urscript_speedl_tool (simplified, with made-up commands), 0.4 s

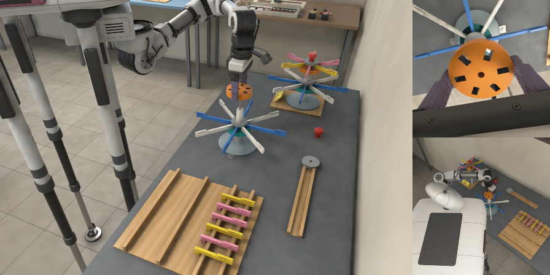R 107 503 907, 0 100 0, -39 0 -92, 85. Base. Camera 1538, 0 61 79, 100 1 0

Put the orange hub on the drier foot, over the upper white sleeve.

speedl(in_tool([0.006, -0.023, 0.017, 0.00, 0.00, 0.00]), a=5)
rq_move(82)
set_base([0.000, 0.000, 0.000])
